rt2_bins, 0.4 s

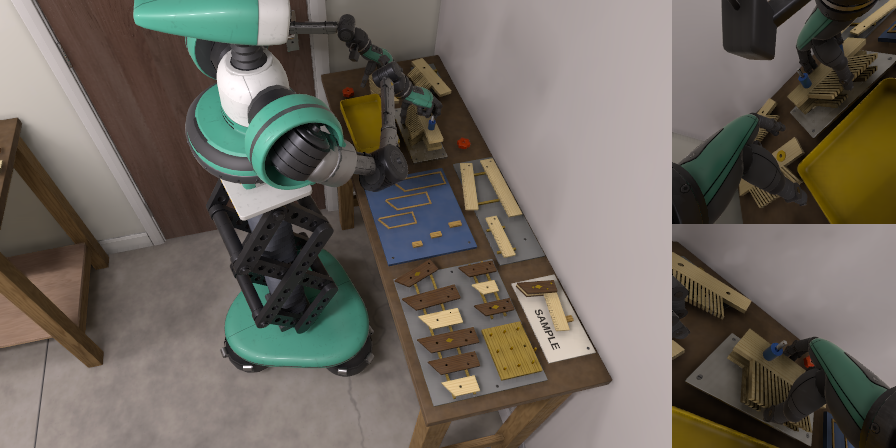R 516 73 917, 3 -2 -100, 97 -25 4, 83, tips 15 -1 125, 24 96 125, 6 96 125, -10 40 60, -21 40 55. L 482 249 934, -1 -1 -100, -90 44 0, 96, tips 15 9 124, 24 -103 125, 7 -103 126, -10 -40 66, -21 -39 59. Base. Camera -215 -915 2033, 23 54 -81, 89 -45 -4

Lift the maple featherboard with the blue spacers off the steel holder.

0 127 128 158 128 128 126 75 128 128 128 128 128 128 128 128 128 128 129 127 127 128 126 128 128 128 128 128 128 0 128 128 128 128 128 128 128 128 128 128 128 128 128 128 128 128 128 128
